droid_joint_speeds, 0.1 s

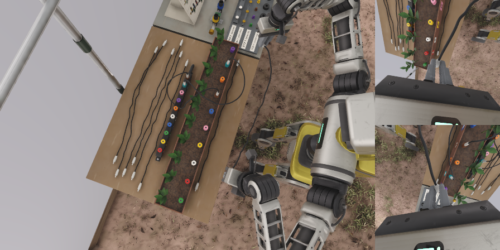R joints 121 61 -92 101 -67 107 -77, 399 -284 365, 2 8 -100, 85 53 6, 11. L joints 126 64 -92 120 -73 99 -35, 375 252 361, 26 -2 -96, -96 2 -26, 11. Torso joints 474. Base. Camera 519 276 1135, 7 -19 -98, -94 -33 0

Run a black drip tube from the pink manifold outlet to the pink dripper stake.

[0.00, 0.00, 0.00, 0.00, 0.00, 0.00, 0.00, 1.00, 0.00, 0.00, 0.00, 0.00, 0.00, 0.00, 0.00, 1.00, 0.000, 0.000, 0.000, 0.00]
